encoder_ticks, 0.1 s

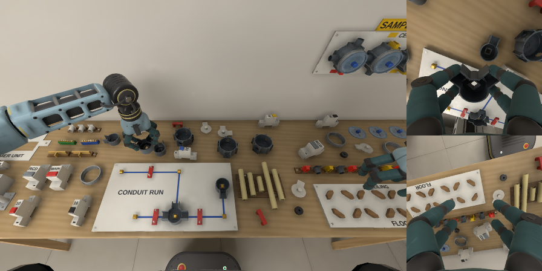R joints 94 111 -89 128 92 -95 -61, 298 -441 1071, -1 0 -100, 21 98 0, 58, tips 19 -37 131, 19 37 131, -19 37 131, -19 -37 131. L joints 80 48 -90 97 -98 83 -17, 492 208 977, 1 0 -100, 39 -92 0, 40, tips 18 28 130, 19 -28 130, -19 -30 131, -19 30 131. Torso joints 784. Base. Head 0 52. Camera 128 -1 1477, 61 0 -79, 0 -100 0
3114,3310,1038,3504,3093,970,1358,58,19,-37,131,19,37,131,-19,37,131,-19,-37,131,2954,2595,1028,3157,927,2994,1854,40,18,28,130,19,-28,130,-19,-30,131,-19,30,131,784,0,0,2048,2047,2640

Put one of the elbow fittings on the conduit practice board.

3114,3310,1038,3504,3093,970,1358,58,19,-37,131,19,38,131,-19,37,131,-19,-38,131,2940,2576,1040,3202,916,3014,2229,25,18,15,127,19,-6,123,-19,-6,123,-19,6,123,784,0,0,2048,2047,2640
